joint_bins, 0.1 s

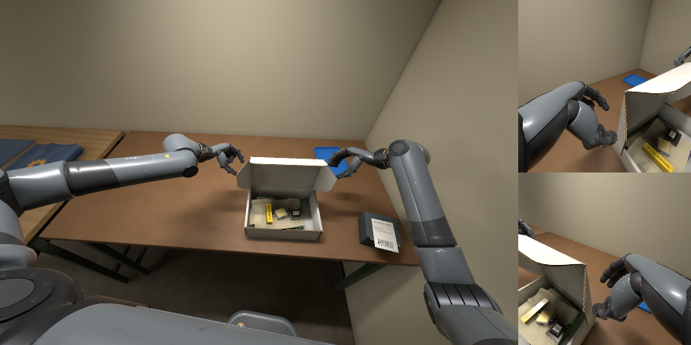R joints 23 29 -3 90 68 -73 1, 627 -198 234, -16 54 -83, 93 36 6, 43, tips 16 17 124, 26 76 125, 6 77 124, -15 77 121. L joints 44 75 -67 111 69 -19 54, 592 168 232, -5 -56 -83, -99 15 -5, 26, tips 17 -17 124, 26 -75 125, 6 -44 75, -13 -40 67. Torso joints 833. Base. Head 9 49. Camera 128 12 745, 65 10 -75, 15 -99 0

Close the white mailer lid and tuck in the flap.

128 127 126 130 126 129 130 112 128 128 128 128 128 128 128 128 128 128 128 128 127 125 129 128 123 126 132 68 128 128 128 128 128 128 128 128 128 128 128 128 128 128 128 128 128 128
